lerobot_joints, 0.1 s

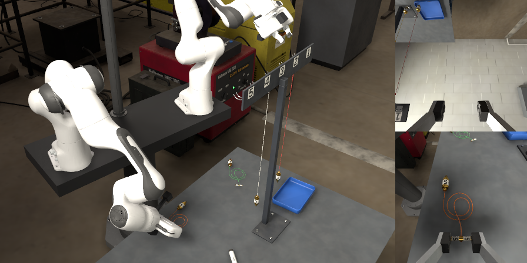R joints -17 43 15 107 45 55 41, 637 -276 60, -14 73 -67, 98 19 1, 29. L joints 11 -41 -14 143 -32 28 29, 528 409 565, 76 16 -63, -20 98 0, 46. Camera 1590 -915 1259, -63 52 -57, 63 77 1
{"right_j1.pos": -16.9, "right_j2.pos": 42.9, "right_j3.pos": 15.4, "right_j4.pos": 107.1, "right_j5.pos": 44.6, "right_j6.pos": 55.3, "right_j7.pos": 40.5, "right_grip.pos": 36, "left_j1.pos": 10.7, "left_j2.pos": -40.6, "left_j3.pos": -14.5, "left_j4.pos": 143.4, "left_j5.pos": -32.4, "left_j6.pos": 27.9, "left_j7.pos": 29.0, "left_grip.pos": 57}

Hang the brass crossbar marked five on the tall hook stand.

{"right_j1.pos": -16.5, "right_j2.pos": 34.9, "right_j3.pos": 16.5, "right_j4.pos": 111.7, "right_j5.pos": 45.4, "right_j6.pos": 57.3, "right_j7.pos": 43.5, "right_grip.pos": 24, "left_j1.pos": 10.6, "left_j2.pos": -40.6, "left_j3.pos": -14.4, "left_j4.pos": 143.4, "left_j5.pos": -32.4, "left_j6.pos": 27.8, "left_j7.pos": 29.1, "left_grip.pos": 57}
